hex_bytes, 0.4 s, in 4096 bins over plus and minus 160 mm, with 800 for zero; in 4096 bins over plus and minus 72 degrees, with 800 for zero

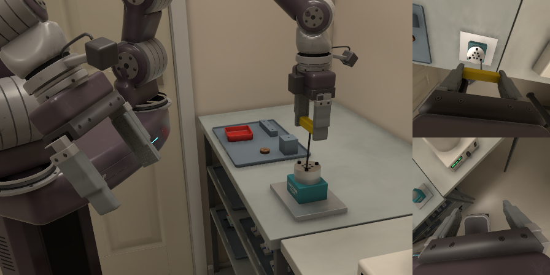R -109 223 433, 48 87 -10, -34 8 -94, 94. L 196 314 786, -1 100 0, 22 1 -98, 75. Base. Camera 503, -3 38 92, 100 7 0

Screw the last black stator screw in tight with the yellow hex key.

7FD8027FD8008008000007EA7D97F87FE7FF3004FA800800800
